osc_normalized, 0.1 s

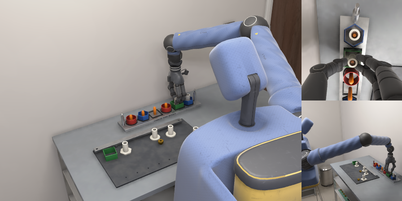R 945 -202 871, -1 -1 -100, -99 -13 1, 20, tips 0 -22 176, 15 20 178, -15 19 178. Base. Camera -563 487 1822, 82 -29 -50, -36 -93 -6

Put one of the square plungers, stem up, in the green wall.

[0.001, -0.001, 0.039, 0.000, 0.000, 0.000, 0.59, 0.000, -0.024, 0.000, 0.000, 0.029, 0.000, 0.000, 0.036, 0.000, 0.000, 0.000, 0.000]
